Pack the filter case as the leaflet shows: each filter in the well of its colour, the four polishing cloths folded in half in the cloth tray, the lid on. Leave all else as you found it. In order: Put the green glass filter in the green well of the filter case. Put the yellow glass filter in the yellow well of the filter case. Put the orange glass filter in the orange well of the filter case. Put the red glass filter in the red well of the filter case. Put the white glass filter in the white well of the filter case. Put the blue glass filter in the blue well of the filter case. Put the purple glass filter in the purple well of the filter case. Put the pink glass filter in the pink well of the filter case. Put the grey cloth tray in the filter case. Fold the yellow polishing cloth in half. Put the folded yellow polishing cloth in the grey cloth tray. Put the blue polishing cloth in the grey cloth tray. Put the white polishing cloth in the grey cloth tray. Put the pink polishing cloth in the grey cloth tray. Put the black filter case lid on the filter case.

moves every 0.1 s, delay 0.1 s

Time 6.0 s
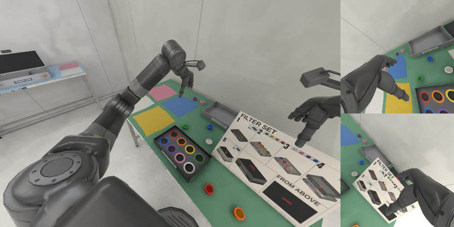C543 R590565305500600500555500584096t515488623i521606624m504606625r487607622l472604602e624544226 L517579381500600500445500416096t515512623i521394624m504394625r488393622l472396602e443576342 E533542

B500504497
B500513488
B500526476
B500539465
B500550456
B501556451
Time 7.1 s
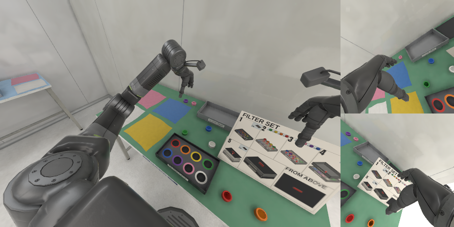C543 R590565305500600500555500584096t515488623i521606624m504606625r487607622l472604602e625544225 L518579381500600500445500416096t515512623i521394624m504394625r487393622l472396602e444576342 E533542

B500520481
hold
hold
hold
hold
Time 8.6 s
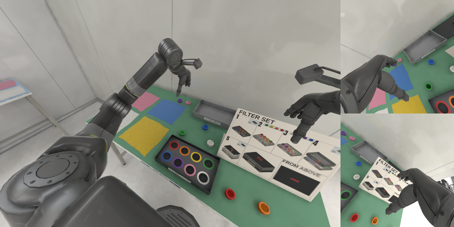C544 R586565309500600500551500586096t515488623i521606624m504606625r487607622l472604602e624543232 L510578382500600500449500414096t515512623i521394624m504394625r488393622l472396602e438576340 E530543

E407534
E429526
hold
hold
hold
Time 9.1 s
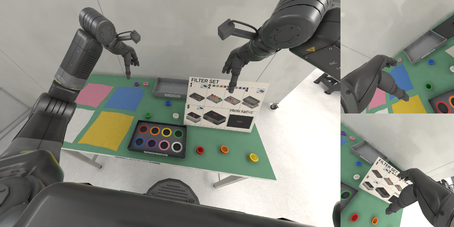C552 R548562340500600500513500599096t515488623i521606624m504606625r487607622l472604602e612540284 L449575377500600500488500401096t515512623i521394624m504394625r488393622l472396602e399573309 E507551

hold
hold
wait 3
Li501500500r500511501l500502501
Li502500500m501500500r500542494l502524507
Li502500500m502500500r502563467l506554496
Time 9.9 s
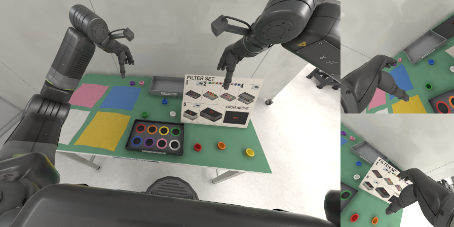C553 R545562341500600500511500599096t515488623i521606624m504606625r487607622l472604602e611540286 L446575376500600500490500401096t515512623i522395624m504394625r487402622l472398604e397573307 E506552

Lr503549448l507560468
Lr502521458l504536455
Ll501509466
Ll500499485
Li500502501r500499495l501499494
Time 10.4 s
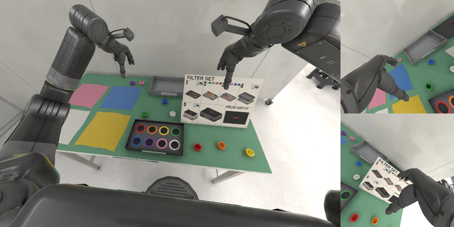C553 R545562341500600500511500599096t515488623i521606624m504606625r487607622l472604602e611540286 L446575376500600500490500401096t515512623i523394624m506394625r490461570l478462563e397573307 E506552

L500502499t500494501i500509501m500506500r500499496
L501506498t500489501i500514501m500512500
L502515497t500488501i501512500m500512500
L503525496t500487500i501510500m500512500
L504535495t500488500i500504500m500512500
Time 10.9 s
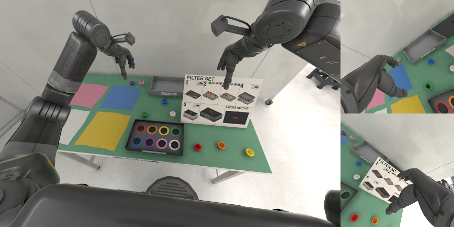C553 R545562341500600500511500599096t515488623i521606624m504606625r487607622l472604602e611540286 L446579375500600500490500401077t515500624i524410626m506406625r490460566l479461559e397575306 E506552

L505542494t500494500i500504500m500505500
L505545494t500496500i500504500m500504500
L506547494t500490500i500505500m500504500r500500499l500500499
L506548494t500498500i500501500m500502500l500500501
L506548494t500491499i500505499m500505499l500500499
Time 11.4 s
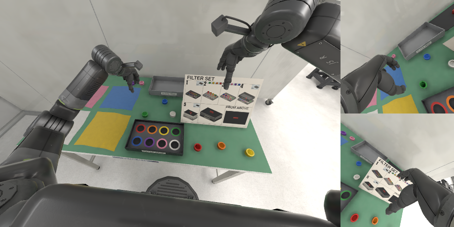C553 R545562341500600500511500599096t515488623i521606624m504606625r487607622l472604602e611540286 L448599373500600500490500401057t515489624i524417626m506416625r490460566l479461559e395585300 E506552

L505547494t500504500i500499500m501500500l500500501
L505547494t500504500i500499500
L505547494r500500501
L506548494m500499500
L506544495e502514489
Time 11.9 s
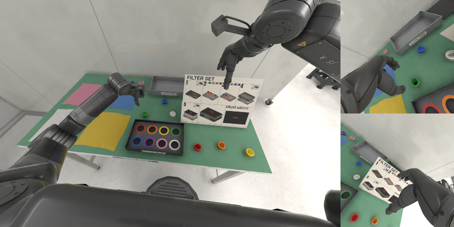C553 R545562341500600500511500599096t515488623i521606624m504606625r487607622l472604602e611540286 L451624371500600500490500401057t515489624i524417625m507417625r490460566l479461560e394596292 E506552

L505538495
L503528496
L503519496
L501509498
L500503499
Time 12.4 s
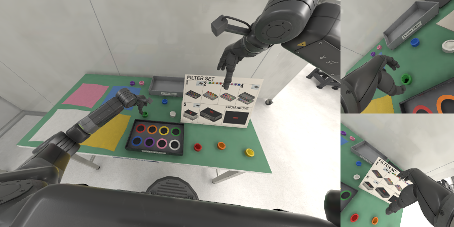C553 R545562341500600500511500599096t515488623i521606624m504606625r487607622l472604602e611540286 L453642369500600500490500401058t515489624i524417625m507417625r490460566l479461560e396602288 E506552

hold
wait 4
L500497498
hold
hold
hold
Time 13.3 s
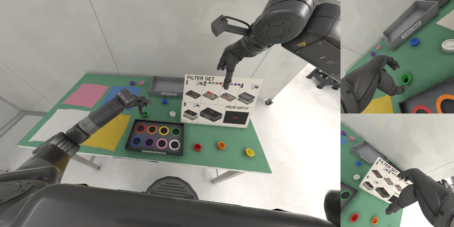C553 R545562341500600500511500599096t515488623i521606624m504606625r487607622l472604602e611540286 L453642369500600500490500401058t515489624i524417625m507417625r490460566l479461560e396602288 E506552

L500504500
L500509500
L500514499
L500516499
L500518500
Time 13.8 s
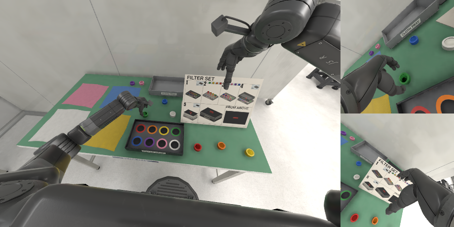C553 R545562341500600500511500599096t515488623i521606624m504606625r487607622l472604602e611540286 L453646369500600500490500401058t515489624i524417625m507417625r490460566l479461560e396603287 E506552

L500518500
L499516499
L499512499
L500507499
hold
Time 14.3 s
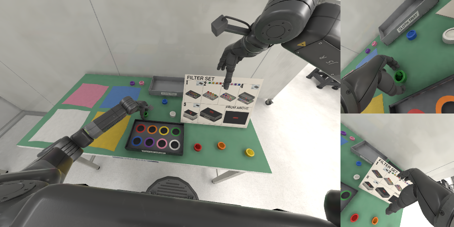C553 R545562341500600500511500599096t515488623i521606624m504606625r487607622l472604602e611540286 L453654369500600500490500401058t515489624i524417625m507417625r490460566l479461560e398606285 E506552

L500499499
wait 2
Lt500494500i500505500m500505500
hold
Li500505500m500505500
Lt500496500i500505500m500505500
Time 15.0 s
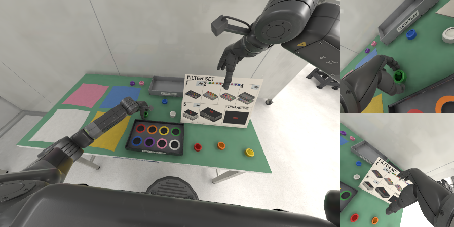C553 R545562341500600500511500599096t515488623i521606624m504606625r487607622l472604602e611540286 L453655369500600500490500401050t515485624i524421625m507421625r490460566l479461560e398606285 E506552

Lt500496500i500505500m500505500
Lt500496500i500505500m500505500
Lt500496500i500505500m500505500
Lt500501500i500505500m500505500
Lt500498500i500501500m500501500
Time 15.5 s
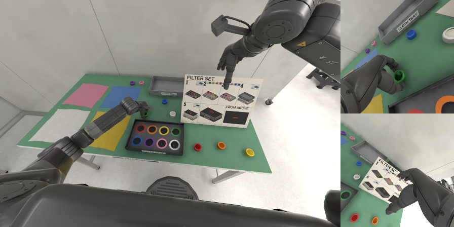C553 R545562341500600500511500599096t515488623i521606624m504606625r487607622l472604602e611540286 L453655369500600500490500401038t515481624i524427626m507428625r490460566l479461560e398606285 E506552

Lt500491499i499502499m500502499r500500498l500500498
Lt501485497i499504498m500504498r500500497l501500497
Lt501485497i499507499m499506498r500500497
Lt501485497i499508499m499507498r500500497l501499497
Lt501491498i499507499m500506498r500500497
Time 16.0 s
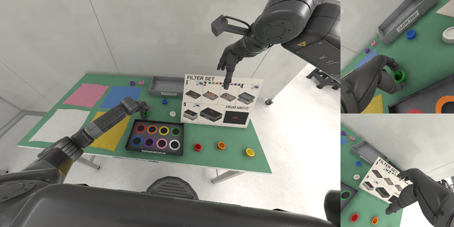C553 R545562341500600500511500599096t515488623i521606624m504606625r487607622l472604602e611540286 L453655369500600500490500401036t515479624i524428625m506429625r490460564l479461558e398606285 E506552

Lm500505499r500500497l500500498
Lr500500497l500500498
Li500506499l500500498
L500498499r500499497l500499498
L500494499
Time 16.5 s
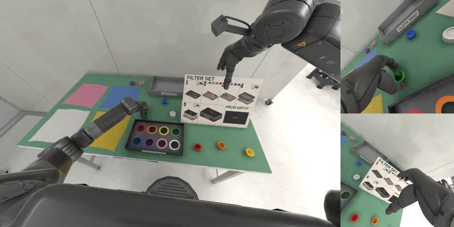C553 R545562341500600500511500599096t515488623i521606624m504606625r487607622l472604602e611540286 L453655369500600500490500401036t515480624i524429625m506429625r490460559l479460554e398606285 E506552

L500489499t500489499l500499498
L500481500
L501475499t500489498r500499499
L503472498t501488498i499506499l500499499
L507473495m500505498r499499499
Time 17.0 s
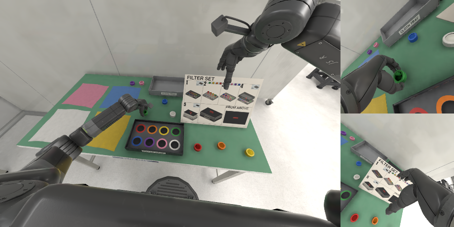C553 R545562341500600500511500599096t515488623i521606624m504606625r487607622l472604602e611540286 L453649369500600500490500401036t515480624i524429625m506429625r490459557l478459551e397604286 E506552

L516479489500501500500r499498499
L525486483500503500500t501487497i499507498m500506498
L534493477500503500500t501485497i499508498m500507498e510505504
L537497474500503500500
L540498473500503500500
